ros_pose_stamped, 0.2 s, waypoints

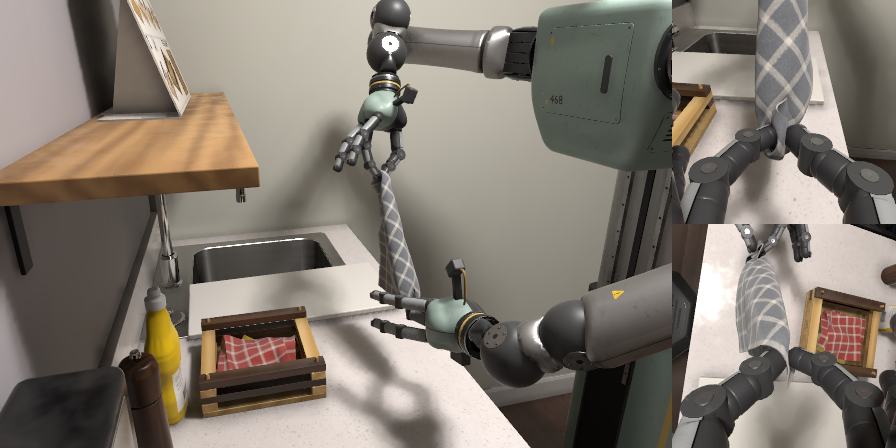R 479 -71 1260, 19 46 -86, 93 20 31, 0, tips 0 -7 146, 23 78 145, 0 9 148, -23 78 145. L 466 103 1073, 6 -97 -23, -100 -5 -5, 0, tips 0 9 145, 23 -77 146, 0 -8 149, -23 -77 145. Base. Camera 774 753 1465, -23 -91 -33, -97 25 -1
right_pose: {position: {x: 0.4790, y: -0.0708, z: 1.2598}, orientation: {x: -0.581, y: -0.771, z: -0.252, w: 0.064}}
right_gripper: {position: 0.0000}
right_thumb: {thumb_x: 0.0000, thumb_y: -0.0070, thumb_z: 0.1463}
right_index: {index_x: 0.0230, index_y: 0.0780, index_z: 0.1446}
right_middle: {middle_x: 0.0000, middle_y: 0.0094, middle_z: 0.1480}
right_ring: {ring_x: -0.0230, ring_y: 0.0777, ring_z: 0.1449}
left_pose: {position: {x: 0.4660, y: 0.1034, z: 1.0725}, orientation: {x: 0.558, y: -0.551, z: 0.464, w: 0.412}}
left_gripper: {position: 0.0000}
left_thumb: {thumb_x: 0.0000, thumb_y: 0.0089, thumb_z: 0.1455}
left_index: {index_x: 0.0230, index_y: -0.0773, index_z: 0.1456}
left_middle: {middle_x: 0.0000, middle_y: -0.0077, middle_z: 0.1488}
left_ring: {ring_x: -0.0230, ring_y: -0.0774, ring_z: 0.1455}
base: {forward: 0.0000, left: 0.0000, turn_left: 0.000}

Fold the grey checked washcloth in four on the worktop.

right_pose: {position: {x: 0.4788, y: -0.0710, z: 1.2625}, orientation: {x: -0.584, y: -0.774, z: -0.239, w: 0.045}}
right_thumb: {thumb_x: 0.0000, thumb_y: 0.0232, thumb_z: 0.1260}
right_index: {index_x: 0.0230, index_y: 0.0777, index_z: 0.1447}
right_middle: {middle_x: 0.0000, middle_y: -0.0345, middle_z: 0.1155}
right_ring: {ring_x: -0.0230, ring_y: 0.0778, ring_z: 0.1448}
left_pose: {position: {x: 0.4678, y: 0.0923, z: 1.0627}, orientation: {x: 0.570, y: -0.534, z: 0.466, w: 0.416}}
left_thumb: {thumb_x: 0.0000, thumb_y: -0.0061, thumb_z: 0.1385}
left_index: {index_x: 0.0230, index_y: -0.0772, index_z: 0.1456}
left_middle: {middle_x: 0.0000, middle_y: 0.0184, middle_z: 0.1348}
left_ring: {ring_x: -0.0230, ring_y: -0.0773, ring_z: 0.1455}
